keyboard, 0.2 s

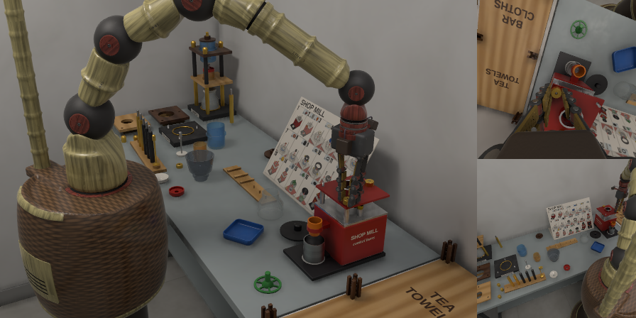R 261 689 1228, 0 100 0, -74 0 67, 23. Camera 907, -1 43 90, 100 2 0

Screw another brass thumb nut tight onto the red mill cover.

> e23 z10
